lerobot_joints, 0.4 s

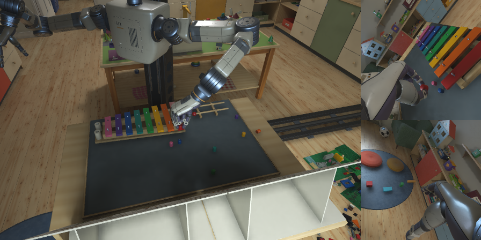R joints 69 62 -38 113 -113 96 -142, 535 -321 251, 0 0 -100, 100 0 0, 96, tips 15 -12 123, 21 106 124, 4 106 125, -13 107 122, -28 104 102. L joints 41 102 -51 105 130 -50 -70, 432 459 112, 16 4 -99, -53 85 -5, 2, tips 15 -35 124, 16 -59 126, 7 -44 64, -10 -41 57, -21 -41 52. Torso joints 595. Base. Camera 1007 771 720, -66 -36 -66, -48 88 0
{"right_j1.pos": 68.7, "right_j2.pos": 61.6, "right_j3.pos": -38.5, "right_j4.pos": 112.6, "right_j5.pos": -113.4, "right_j6.pos": 96.0, "right_j7.pos": -142.1, "right_grip.pos": 100, "right_thumb_x.pos": 15.0, "right_thumb_y.pos": -12.0, "right_thumb_z.pos": 123.1, "right_index_x.pos": 21.1, "right_index_y.pos": 105.6, "right_index_z.pos": 124.2, "right_middle_x.pos": 4.0, "right_middle_y.pos": 106.3, "right_middle_z.pos": 125.3, "right_ring_x.pos": -12.5, "right_ring_y.pos": 106.7, "right_ring_z.pos": 121.6, "right_little_x.pos": -28.1, "right_little_y.pos": 104.4, "right_little_z.pos": 102.2, "left_j1.pos": 40.7, "left_j2.pos": 101.7, "left_j3.pos": -51.2, "left_j4.pos": 105.2, "left_j5.pos": 129.6, "left_j6.pos": -50.3, "left_j7.pos": -70.2, "left_grip.pos": 2, "left_thumb_x.pos": 15.3, "left_thumb_y.pos": -34.5, "left_thumb_z.pos": 124.3, "left_index_x.pos": 15.6, "left_index_y.pos": -58.9, "left_index_z.pos": 125.7, "left_middle_x.pos": 6.6, "left_middle_y.pos": -44.5, "left_middle_z.pos": 63.7, "left_ring_x.pos": -10.1, "left_ring_y.pos": -40.8, "left_ring_z.pos": 56.9, "left_little_x.pos": -21.5, "left_little_y.pos": -40.6, "left_little_z.pos": 51.8, "t1.pos": 595.5, "forward.pos": 0.0, "left.pos": 0.0, "turn_left.pos": 0.0}

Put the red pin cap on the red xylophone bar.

{"right_j1.pos": 68.7, "right_j2.pos": 61.4, "right_j3.pos": -38.6, "right_j4.pos": 112.5, "right_j5.pos": -113.5, "right_j6.pos": 96.0, "right_j7.pos": -142.1, "right_grip.pos": 100, "right_thumb_x.pos": 14.9, "right_thumb_y.pos": -12.0, "right_thumb_z.pos": 123.1, "right_index_x.pos": 21.1, "right_index_y.pos": 105.6, "right_index_z.pos": 124.2, "right_middle_x.pos": 3.9, "right_middle_y.pos": 106.3, "right_middle_z.pos": 125.3, "right_ring_x.pos": -12.6, "right_ring_y.pos": 106.7, "right_ring_z.pos": 121.6, "right_little_x.pos": -28.2, "right_little_y.pos": 104.3, "right_little_z.pos": 102.2, "left_j1.pos": 44.6, "left_j2.pos": 110.2, "left_j3.pos": -62.3, "left_j4.pos": 118.4, "left_j5.pos": 134.4, "left_j6.pos": -43.1, "left_j7.pos": -77.2, "left_grip.pos": 0, "left_thumb_x.pos": 17.1, "left_thumb_y.pos": -51.2, "left_thumb_z.pos": 117.9, "left_index_x.pos": 18.5, "left_index_y.pos": -41.7, "left_index_z.pos": 119.3, "left_middle_x.pos": 6.6, "left_middle_y.pos": -45.2, "left_middle_z.pos": 62.4, "left_ring_x.pos": -9.9, "left_ring_y.pos": -43.2, "left_ring_z.pos": 55.5, "left_little_x.pos": -21.3, "left_little_y.pos": -41.3, "left_little_z.pos": 51.1, "t1.pos": 595.9, "forward.pos": -0.1, "left.pos": 0.1, "turn_left.pos": 0.0}
